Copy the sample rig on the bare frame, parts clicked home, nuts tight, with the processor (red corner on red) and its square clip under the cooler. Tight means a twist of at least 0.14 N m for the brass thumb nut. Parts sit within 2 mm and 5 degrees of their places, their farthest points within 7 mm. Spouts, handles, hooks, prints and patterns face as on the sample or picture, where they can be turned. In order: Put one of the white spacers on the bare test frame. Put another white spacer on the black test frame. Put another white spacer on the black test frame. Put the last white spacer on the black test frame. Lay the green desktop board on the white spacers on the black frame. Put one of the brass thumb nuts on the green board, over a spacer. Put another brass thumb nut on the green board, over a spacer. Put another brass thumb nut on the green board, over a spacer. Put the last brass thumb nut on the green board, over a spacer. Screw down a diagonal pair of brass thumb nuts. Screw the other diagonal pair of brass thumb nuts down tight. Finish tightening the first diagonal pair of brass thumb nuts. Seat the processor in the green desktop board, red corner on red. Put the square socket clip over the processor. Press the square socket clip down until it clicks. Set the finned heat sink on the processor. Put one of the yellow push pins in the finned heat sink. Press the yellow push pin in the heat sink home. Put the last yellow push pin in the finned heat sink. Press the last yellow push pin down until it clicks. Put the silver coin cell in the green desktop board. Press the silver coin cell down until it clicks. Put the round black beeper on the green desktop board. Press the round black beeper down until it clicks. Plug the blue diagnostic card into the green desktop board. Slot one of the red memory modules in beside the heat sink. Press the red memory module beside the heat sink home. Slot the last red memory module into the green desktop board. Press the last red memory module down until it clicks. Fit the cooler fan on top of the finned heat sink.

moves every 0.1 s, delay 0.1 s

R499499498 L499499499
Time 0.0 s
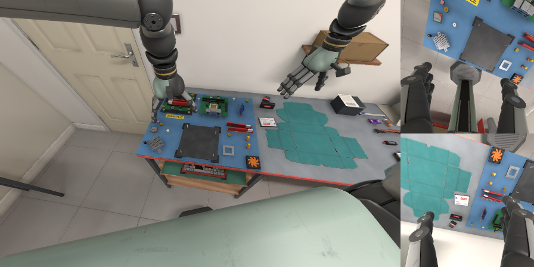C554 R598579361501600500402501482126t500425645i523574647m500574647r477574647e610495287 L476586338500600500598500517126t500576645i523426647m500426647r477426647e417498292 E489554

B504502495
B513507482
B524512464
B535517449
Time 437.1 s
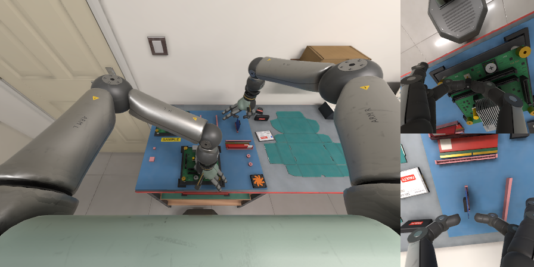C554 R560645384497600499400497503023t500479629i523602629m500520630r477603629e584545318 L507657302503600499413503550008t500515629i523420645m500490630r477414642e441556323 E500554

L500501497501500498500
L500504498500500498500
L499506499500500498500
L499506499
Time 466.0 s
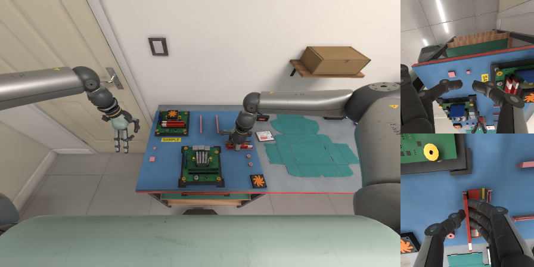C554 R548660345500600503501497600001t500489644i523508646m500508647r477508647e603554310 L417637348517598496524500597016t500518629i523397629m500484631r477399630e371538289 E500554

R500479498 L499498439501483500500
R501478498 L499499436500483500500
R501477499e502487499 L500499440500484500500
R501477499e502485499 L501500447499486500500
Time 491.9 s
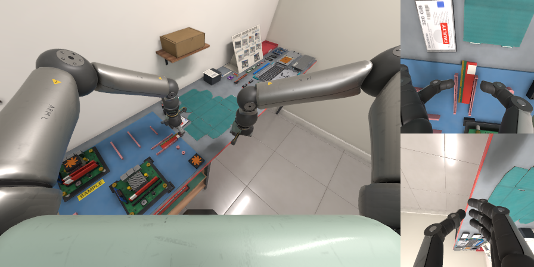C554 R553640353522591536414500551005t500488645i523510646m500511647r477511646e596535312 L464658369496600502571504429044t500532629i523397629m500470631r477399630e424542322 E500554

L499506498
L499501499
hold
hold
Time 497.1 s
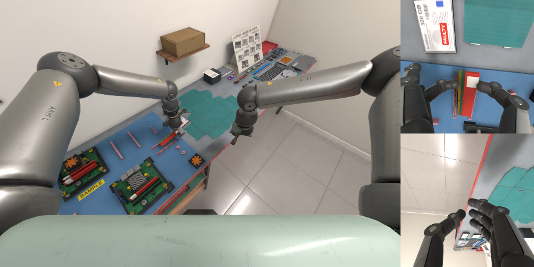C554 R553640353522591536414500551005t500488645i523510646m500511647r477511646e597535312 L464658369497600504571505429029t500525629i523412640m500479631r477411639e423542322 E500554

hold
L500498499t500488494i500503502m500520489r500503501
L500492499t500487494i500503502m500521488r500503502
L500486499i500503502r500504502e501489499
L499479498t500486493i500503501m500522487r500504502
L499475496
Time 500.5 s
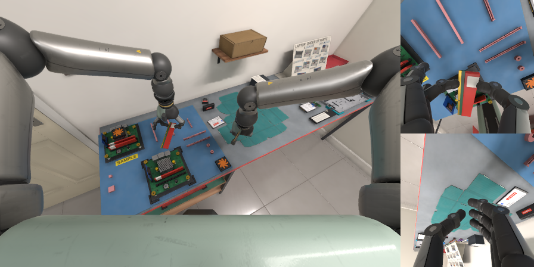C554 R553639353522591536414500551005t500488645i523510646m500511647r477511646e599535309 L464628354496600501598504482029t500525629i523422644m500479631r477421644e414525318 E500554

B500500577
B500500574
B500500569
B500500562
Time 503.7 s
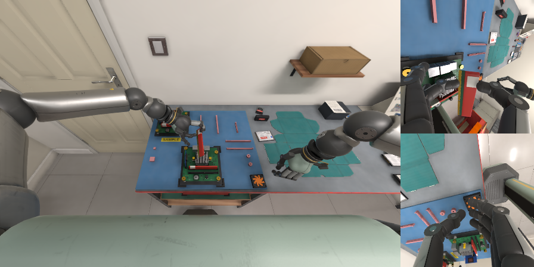C554 R584639302483598502482499402005t500488645i523510646m500511647r477511646e643550247 L497629345571571501571429499029t500525629i523422644m500479631r477421644e385553305 E500554

hold
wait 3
R499499499
R498498499
hold
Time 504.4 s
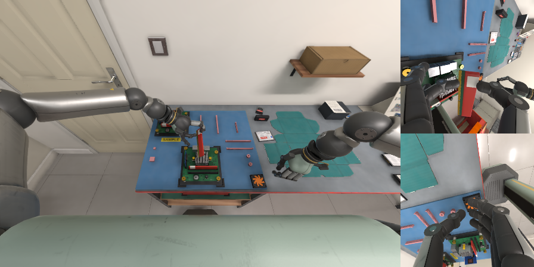C554 R584639301483599502482499402005t500488645i523510646m500511647r477511646e643550247 L497629345570571501571430499029t500525629i523422644m500479631r477421644e385553305 E500554

hold
R494496501499503500500t500499500i500501500r500501500
R487492504496507501500t500496500i500505500m500504500r500504500
R476486508492513502500t500493500i500508500m500507500r500507500 L498500499
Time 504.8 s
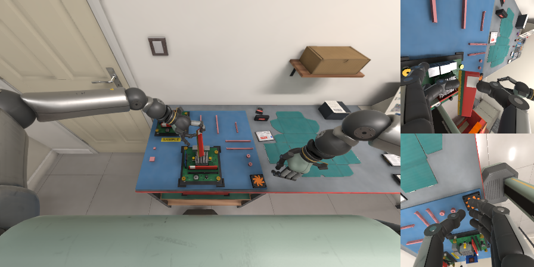C554 R583638302483598501479498402006t500488645i523511646m500511647r477511646e643549249 L497629345570571501571430499029t500525629i523422644m500479631r477421644e385553306 E500554

R466481511488519503500t500493500e489480545 L498500499
R458476514486523505500e484478547
R455474515485526507500e485482539
R455474515486527509500e485488530
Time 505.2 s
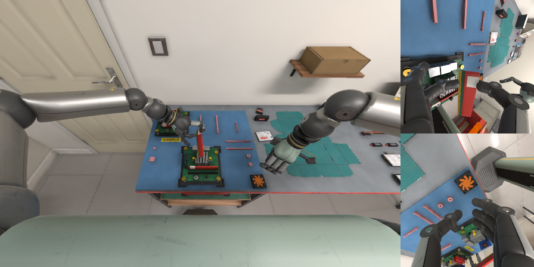C554 R568629307476596490452479415019t500481645i523518646m500517647r477517646e639542265 L497630345570571501571430499029t500525629i523422644m500479631r477421644e385553305 E500554

R455473514486527511500
R455473514487527512500
R456474514489526513500
R456474514490526514500
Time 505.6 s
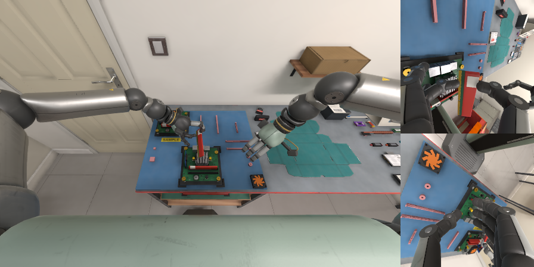C554 R548618314456589485429455446020t500480645i523518646m500518647r477518646e634539275 L497629345570571501571430499029t500525629i523422644m500479631r477421644e385553305 E500554

R456474514491527515500
R460478512494524515500
R462482510496522514500e501506498
R469494506498514509500
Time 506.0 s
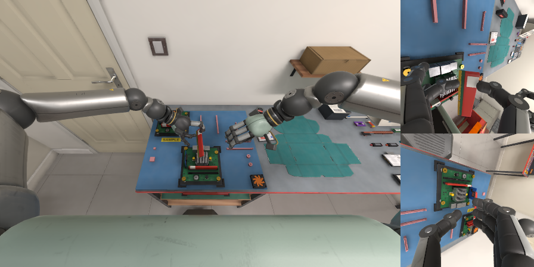C554 R529608321435576496426435479020t500480645i523518646m500518647r477518646e634541276 L497629345570571501571430499029t500525629i523422644m500479631r477421644e385553305 E500554

R473505503499507505500
R477513502
R480517501
R482518499
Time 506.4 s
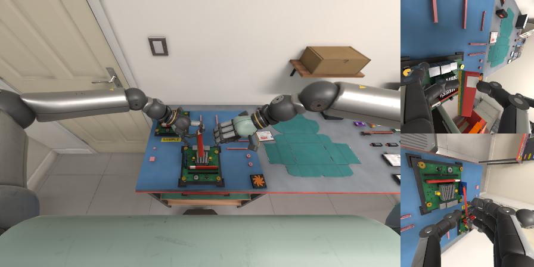C554 R518611323430571501429431488020t500480645i523518646m500518647r477518646e632543281 L497629345570571501571430499029t500525629i523422644m500479631r477421644e385553305 E500554

R482518498
R482518499
R482518499
R486514500
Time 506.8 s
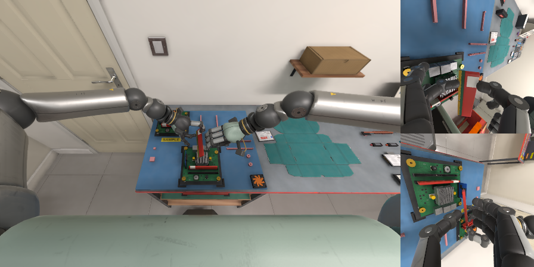C554 R510619323430571501429431488020t500480645i523518646m500518647r477518646e627546289 L497629345570571501571430499029t500525629i523422644m500479631r477421644e385553305 E500554

R491508499e493503509
R496503498e496499505
R499500498
hold
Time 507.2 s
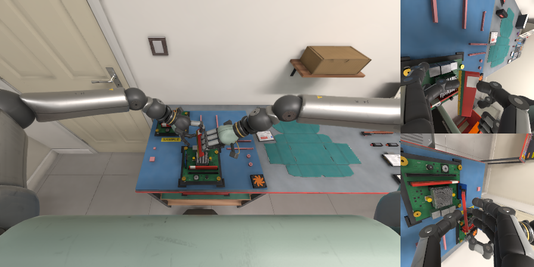C554 R507622323430571501429431488020t500480645i523518646m500518647r477518646e623548292 L497629345571571501571429499029t500525629i523422644m500479631r477421644e385554305 E500554

hold
hold
R498504500
R496509499500500499500
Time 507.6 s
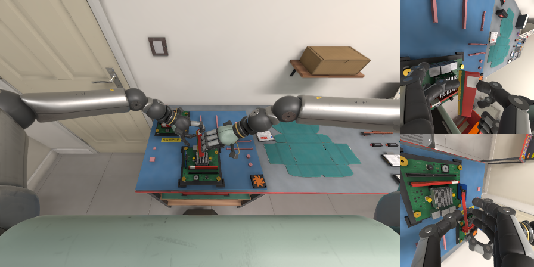C554 R507623323430571501429431488020t500480645i523518646m500518647r477518646e623548293 L497630345571571501571429499029t500525629i523422644m500479631r477421644e385553305 E500554

R494511499
R492510500
R492508499
R493506498
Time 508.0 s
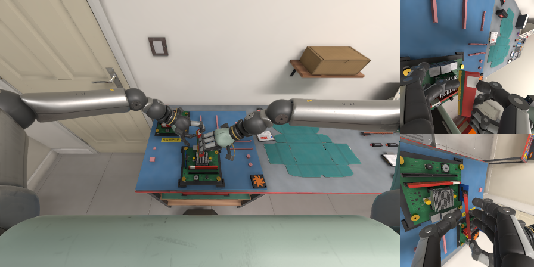C554 R504628323431572501428431488020t500480645i523518646m500518647r477518646e621550295 L497630345571571501571429499029t500525629i523422644m500479631r477421644e385553305 E500554

R496503499500501500500
hold
hold
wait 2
Rt500504500i500497500m500497500r500497500
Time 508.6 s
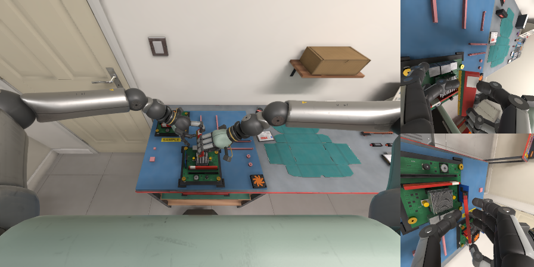C554 R503629323431572501428431488020t500480645i523518646m500518647r477518646e619552297 L497630345571571501571429499029t500525629i523422644m500479631r477421644e385553305 E500554

R501499499t500505500i500495500m500495500r500495500
Rt500505500
R500498499t500505500i500495500m500495500r500495500
Rt500505500i500495500m500495500r500495500
Rt500505500i500495500m500495500r500495500
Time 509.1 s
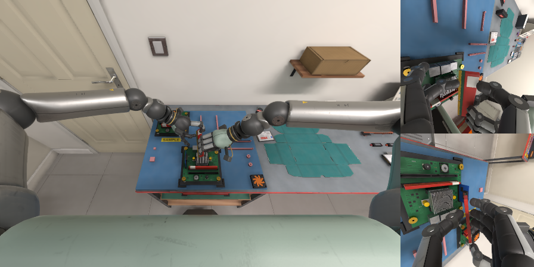C554 R503629323431572502428431488010t500485645i523514647m500513647r477513646e620552297 L497630345571571501571429499029t500525629i523422644m500479631r477421644e385553305 E500554

Rt500505500i500495500m500495500r500495500
R500500499t500501500i500495500m500495500r500499500
Ri500497500m500500499
Rt500509496i500497498m500496498r500495498
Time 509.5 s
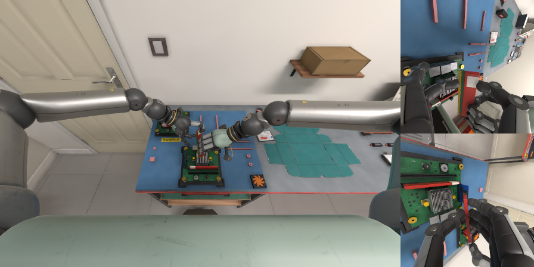C554 R503629323431572502428431488004t500488646i523509647m500509647r477510647e620552297 L497630345571571501571430499029t500525629i523422644m500479631r477421644e385553305 E500554

Rt500518491i500494496m500492496r500491496
Rt500523488i500490495m500489495r500488495
Rt500521489m500489495
hold
Rm500489495
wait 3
Lt500492496m500514493
Lt500499500m500501500
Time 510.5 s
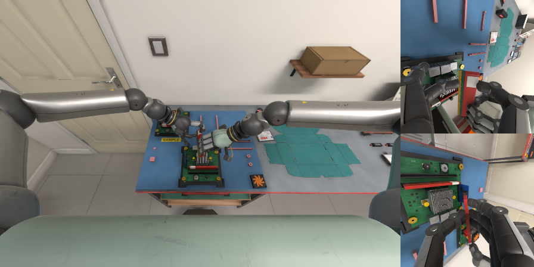C554 R503629323431572502428431488001t500490645i523508646m500509646r477509646e620552297 L497630345571571501571429499029t500525629i523422644m500479631r477421644e385553305 E500554

Lt500501500m500499500
hold
Lt500502500m500499500
Lt500502500i500498499m500498500r500498499
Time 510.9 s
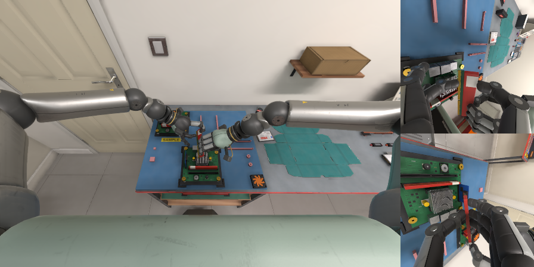C554 R503629323431572501428431488001t500490645i523508646m500509646r477509646e620552297 L497630345571571501571429499030t500526629i523422644m500478632r477421644e385553305 E500554

Lt500505500i500495498m500494500r500496498
Lt500508500i500486493m500491499r500486493
Lt500506500i500485492r500483490
Lt500503500i500487492r500485490
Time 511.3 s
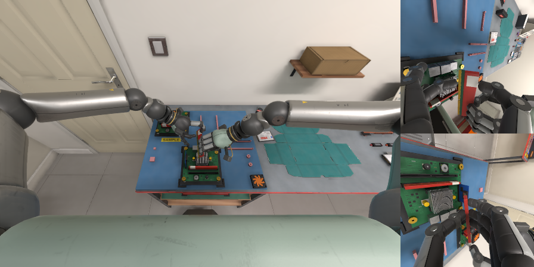C554 R503629323431572501428431488001t500490645i523508646m500508646r477509646e620552297 L497630345571571501571429499039t500530629i523417642m500474632r477416642e385553305 E500554

Li500488491r500490492
Li500491493r500493494
Lr500495496
Li500496497
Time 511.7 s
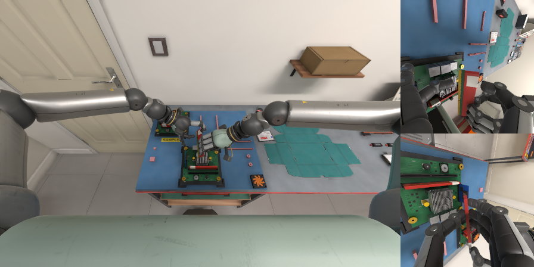C554 R503629323431572501428431488001t500490645i523508646m500509646r477509646e620552297 L497630345571571501571429499046t500533629i523401632m500469631r477401632e385553305 E500554

L498497499
L494493499
L489489499
L485486499
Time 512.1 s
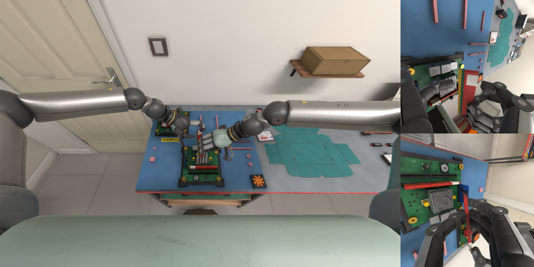C554 R503629323431572501428431488001t500490645i523508646m500509646r477509646e620552297 L496628345570571501571430499046t500533629i523397629m500469631r477398629e384553304 E500554

L482486499500498501500
L481490498500494503500
L478495498499488508500
L473499498498481513500
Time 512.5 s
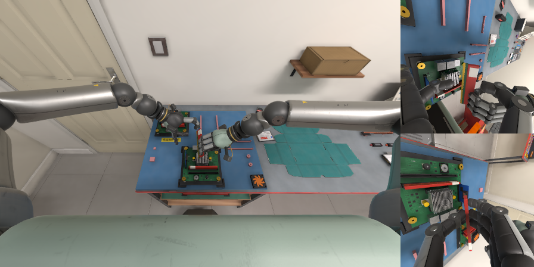C554 R503629323431572501428431488001t500490645i523508646m500508646r477509646e620552297 L489624345569572504572431502046t500533629i523397629m500469631r477398629e379550300 E500554

L470502497497476515500e497484495
L468503497495474517500
L468503498493474516500
L468504499492473516500
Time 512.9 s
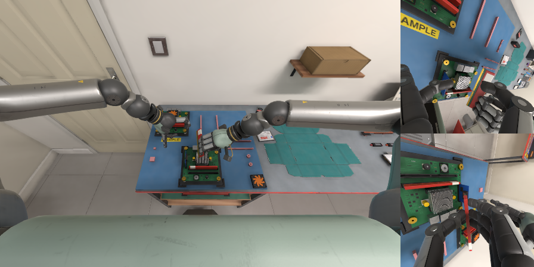C554 R503628323431572501428431488001t500490645i523508646m500508646r477509646e620552297 L476624344548585519580448530046t500533629i523397629m500469631r477398629e377543297 E500554

L468504499490473515500
L468504499489473514500
L469504499488474513500
L469504499487474511500e518490513
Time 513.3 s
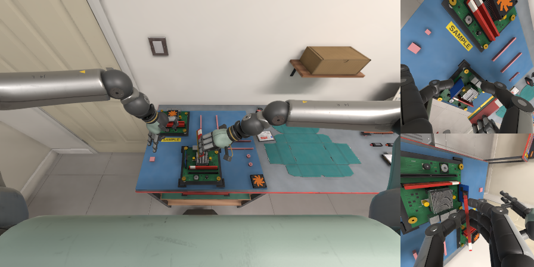C554 R503628323431572501428431488001t500490645i523508646m500508646r477509646e620552297 L461627344521596520569471567046t500533629i523397629m500469631r477398629e381538301 E500554

L471504499487477509500e516484510
L475503499488480507500e515483508
L482501500491485505500e511489506
L488501499494490503500e508492504
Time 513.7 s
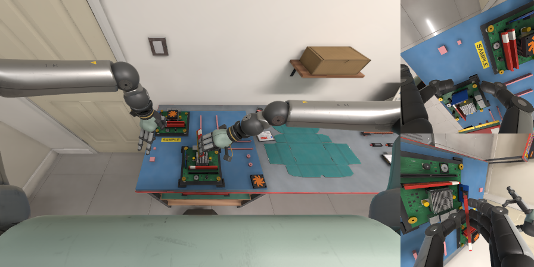C554 R503629323431572501428431488001t500490645i523508646m500508646r477509646e620552297 L448629344503600506544493590046t500533629i523397629m500469631r477398629e387532304 E500554

L494500499497496501500e507493503
Le504497502
L500499499500500500500
hold
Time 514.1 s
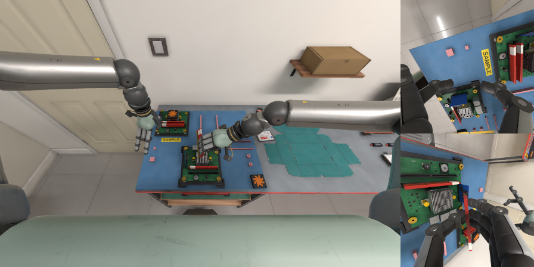C554 R503629323431572501428431488001t500490645i523508646m500508646r477509646e620552297 L445629344500600500536500593046t500533629i523397629m500469631r477398629e389529305 E500554

hold
hold
R501499497500496498500 L496501493500498500500
R502499495500490495500 L491502486500495499500
R502498494502480490500e478480520 L482504475500491497500
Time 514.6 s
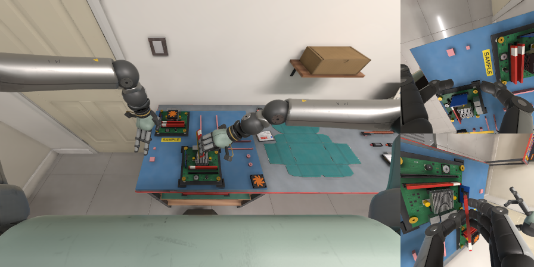C554 R503629323432573498427433485001t500490645i523508646m500508646r477509646e619551297 L444629342500600500533500594046t500533629i523397629m500469631r477398629e388530304 E500554

R502498493503471486500e465470529 L474506464499486495500
R502498492505465483500e453466532 L466508453499482493500
R502498490507461482500e446463531 L462509447500480493500
R503499488510459483500e442464526 L463510446500480493500
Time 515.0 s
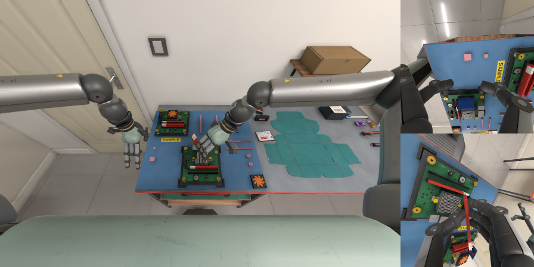C554 R505628319455586477430450449001t500490645i523508646m500508646r477509646e606540307 L432632326508600500511499599046t500533629i523397629m500469631r477398629e372534290 E500554

R504498488513460485500e443464518 L469508452500482494500
R506499487515460487500e446466511 L476507460500485495500
R506499488516461489500 L482505470500489497500
R507500489515464492500 L489505481
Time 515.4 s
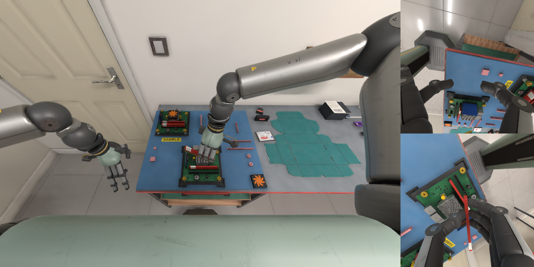C554 R508628315489597479465476409001t500490645i523508646m500508646r477509646e584525316 L420636308517598504486498599046t500533629i523397629m500469631r477398629e356545261 E500554

R507501489514469495500 L494505489500499500500
R510503485509482497500 L498502495500500500500
R512506482
R509514487
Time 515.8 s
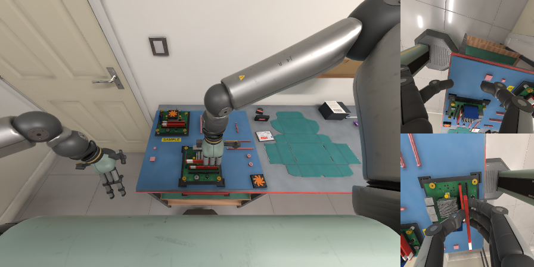C554 R512629310502600493500493400001t500490645i523508646m500508646r477509646e573517316 L417638304518598504483499599046t500533629i523397629m500469631r477398629e354549251 E500554

R504522494e495514506
R501526498t500519490i500489495r500488494e492517507
R500526499e492517507
R500525499e494519507
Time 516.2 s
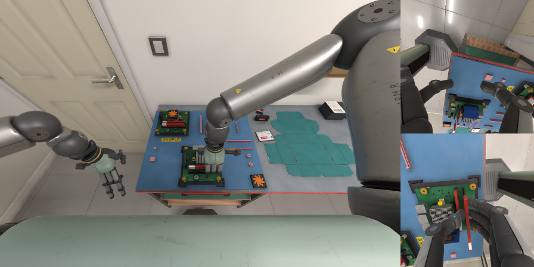C554 R513639308502600493499493400001t500490645i523508646m500508646r477508646e571522318 L417638304517598504483499599046t500533629i523397629m500469631r477398629e354549251 E500554

R501524499
R501518499
R501512499
hold
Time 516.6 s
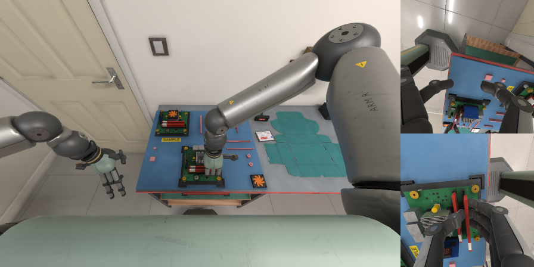C554 R513648308502600493499493400001t500490645i523508646m500508646r477508646e569530321 L417638304517598504483499599046t500533629i523397629m500469631r477398629e354549251 E500554

R501501499
hold
hold
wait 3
R502499499 L502499500
